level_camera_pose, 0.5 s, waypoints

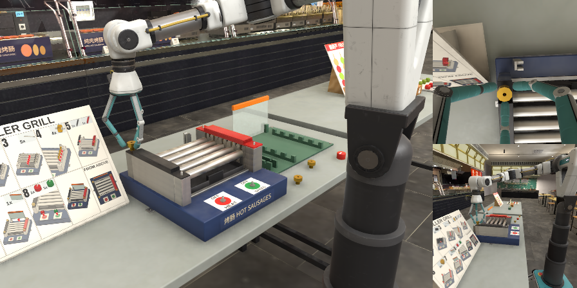R -245 385 990, 0 100 0, 98 0 20, 32, tips 0 -22 199, 20 11 199, -19 12 199. Base. Camera 1326, -1 37 93, 100 2 0
R439596497500600500598500520032t500500500i500500500m500500500 B500500500

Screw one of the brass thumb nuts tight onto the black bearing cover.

R439596497500600500598500519024t500507500i496498500m503497500
